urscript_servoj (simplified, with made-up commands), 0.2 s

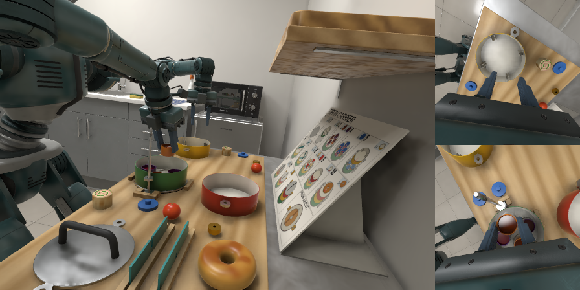R joints 103 21 -105 107 -85 57 10, 409 38 929, 9 34 -94, 97 -26 -1, 40. L joints 98 63 -92 108 95 -93 -31, 435 303 963, 1 0 -100, 97 26 1, 45. Torso joints 353. Base. Camera 650 -600 1127, -14 96 -26, 98 18 11
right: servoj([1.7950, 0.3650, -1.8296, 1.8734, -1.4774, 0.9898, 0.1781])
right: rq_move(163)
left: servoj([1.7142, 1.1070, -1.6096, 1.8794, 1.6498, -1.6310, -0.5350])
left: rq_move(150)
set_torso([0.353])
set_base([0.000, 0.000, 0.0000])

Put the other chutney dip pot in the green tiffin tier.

right: servoj([1.7807, 0.3610, -1.8398, 1.8745, -1.4957, 0.9759, 0.1873])
right: rq_move(253)
set_base([0.000, 0.000, -0.0001])
